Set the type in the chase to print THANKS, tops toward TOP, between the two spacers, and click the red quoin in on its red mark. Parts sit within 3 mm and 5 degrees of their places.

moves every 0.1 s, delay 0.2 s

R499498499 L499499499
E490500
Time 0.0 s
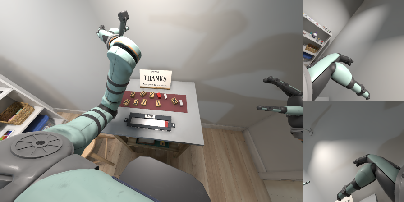C553 R582561299415494552551468580081t513490603i518589604m503590605e626575188 L464535364515502599599500485081t513510603i518411604m503411605e444599310 E521546

E466499
E438498
E423497
E429498
E454499
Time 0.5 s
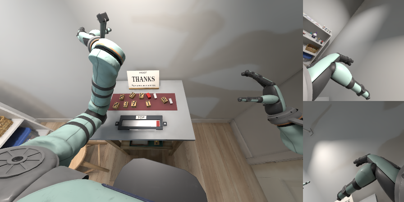C553 R563561317405494529530468590081t513490603i518589604m503590605e633575220 L431536350490503599600500510081t513510603i518411604m503411605e426599293 E507545

hold
hold
hold
hold
hold
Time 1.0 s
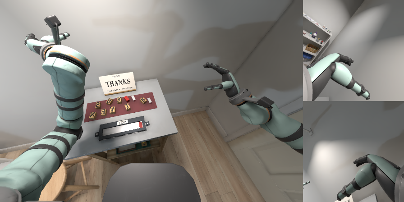C553 R552561323402494518519468593081t513490603i518589604m503590605e633575235 L418535341479503598598500521081t513510603i518411604m503411605e419599284 E500545

hold
B500501502
B497506512
B491515529
B486523545
B483528555
B483529556
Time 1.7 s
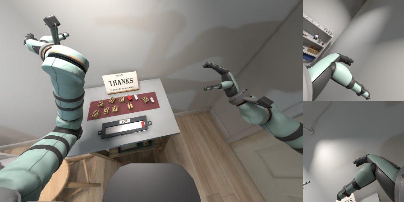C553 R551562323402494518519469593081t513490603i518589604m503590605e630576234 L417535341479503598598501521081t513510603i518411604m503411605e417599282 E500545

B485526550
B489519537
B494509519
hold
hold
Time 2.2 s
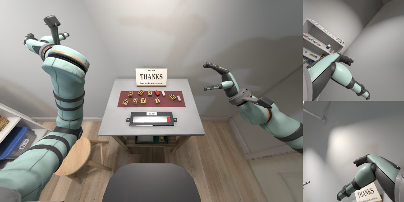C553 R553561324402495518519468593081t513490603i518589604m503590605e635575236 L418536342479503598598500521081t513510603i518411604m503411605e421599285 E500545

hold
hold
hold
hold
hold
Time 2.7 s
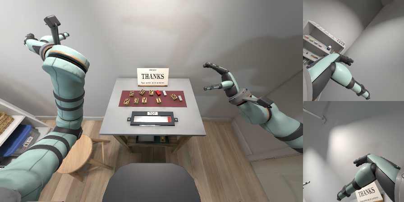C553 R552561323402494518519468593081t513490603i518589604m503590605e632575235 L418535341479503598598500521081t513510603i518411604m503411605e419599283 E500545

hold
R500500499 L500500500e504504500
R499507500e501506502 L499507500e520517501
R499515500e501513503 L499516500e534531503
R500518500499500500500e502519503 L499520500e537535505
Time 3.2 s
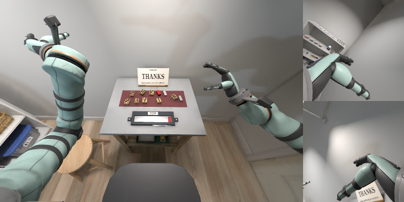C553 R552562323402494518519468593081t513490603i518589604m503590605e633576235 L418536341479503598598500521081t513510603i518411604m503411605e423602283 E500545

R500515500500500500500e501519502 L500516499500500500500e534529507
R499508498e501512501 L500507497e529518505
R498500496 L499499496e520507502
R498496496 Le508501499
L498498497501499500500
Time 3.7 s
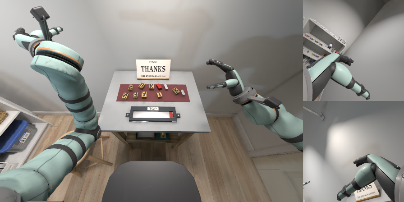C556 R552559318402495518519469593081t513490603i518589604m503590605e633573229 L418534335479504598598500521081t513510603i518411604m503411605e440604280 E500545

R499499499
hold
hold
R500497500498500503500
R501494501495499508500
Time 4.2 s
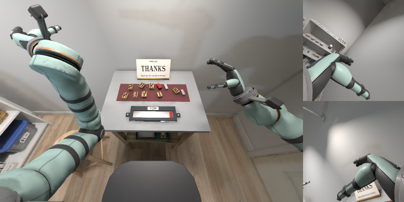C556 R552559318402494518519468593081t513490603i518589604m503590605e633573230 L418533336478503598598500522081t513510603i518411604m503411605e440604280 E500545

R503492503490497514500
R505490506485496521500e500500505
R508488509481495527500e498503507
R511487512478494533500e498506506
R515487515474493539500e497508507
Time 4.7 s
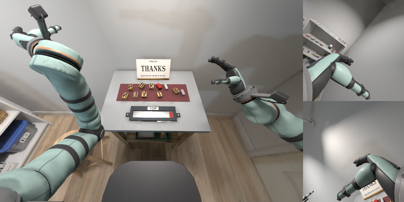C556 R554555320406472517520492598081t513490603i518589604m503590605e633574232 L418533336478503598598500522081t513510603i518411604m503411605e440604280 E500545

R518490518470492545500e496509508
R521494521468491551500e496509509
R522499525466490555500e495508511
R522507527464489559500e495508512
R520515527463488563500e495507512
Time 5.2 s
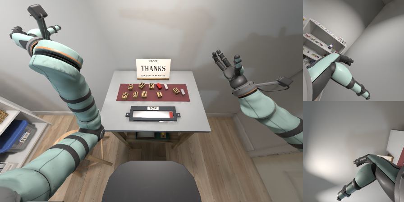C556 R566549332451421537483550585081t513490603i518589604m503590605e631578236 L418533335478503598598500522081t513510603i518411604m503411605e440604280 E500545

R516523526462489566500e495506513
R509530524461489568500e495505514
R500536520461490570500e494505515
R492537515461492570500e494504515
R488535509460495569500e495502514
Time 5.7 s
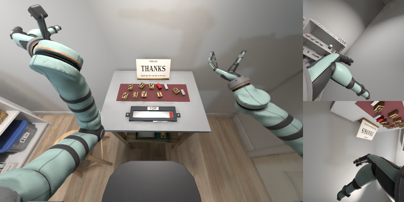C556 R577563348527459587410521538081t513490603i518589604m503590605e628583243 L418533335478503598598500522081t513510603i518411604m503411605e440604280 E500545

R490531503460499568500e498500510
R494525497461503566500e500497506
R497518493463507562500e502495502
R497512490464510558500e502494501
R495508487465511554500e502494501
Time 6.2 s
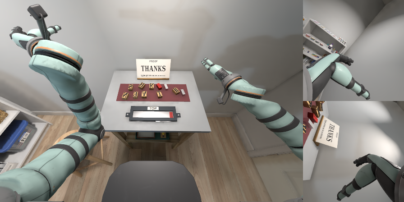C556 R572584351508562578441440554081t513490603i518589604m503590605e627583246 L418533335478503598598500522081t513510603i518411604m503411605e441604280 E500545

R493504486468511548500e502495500
R492500487471510542500e502496501
R492497488473509536500e501497502
R493495489477508530500
R493495491481507525500
